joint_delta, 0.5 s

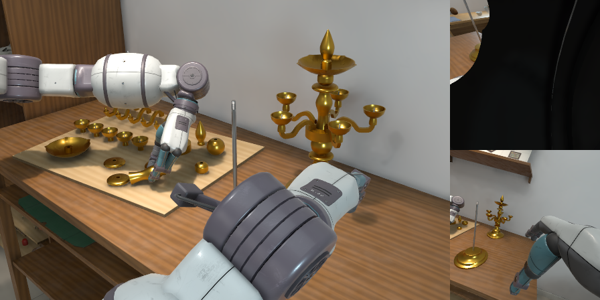R joints 28 44 34 112 85 -79 -9, 603 -497 277, 29 43 -86, 88 23 41, 119, tips 21 -14 152, 30 130 154, 6 130 155. L joints 85 35 -65 72 101 -105 -60, 673 209 44, -43 28 -86, 31 94 15, 15, tips 21 -33 153, 23 -83 154, 9 -56 79. Torso joints 470. Base. Camera 236 -939 664, 44 79 -42, 86 -50 -3

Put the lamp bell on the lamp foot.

R498499500500500500499500t500500500i500500500 L504506522534467579465485t504478494i503521493m500500500 T501 B500500500
